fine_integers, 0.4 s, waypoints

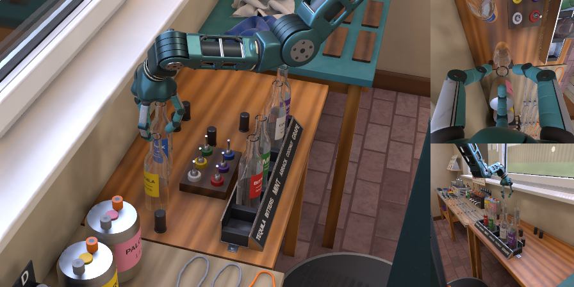R 485 319 240, 0 0 -100, -92 40 0, 44, tips 0 -31 153, 26 15 152, -26 15 153. Base. Camera -208 1405 1174, 36 -71 -60, -88 -46 3
48540,31940,23978,-17220,26274,30,4425,0,-3058,15289,2621,1513,15210,-2636,1522,15282,0,0,0

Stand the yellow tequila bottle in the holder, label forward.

48562,31981,23483,-17241,26259,23,4222,0,-2757,15291,2393,1432,15257,-2381,1369,15284,-3,0,4
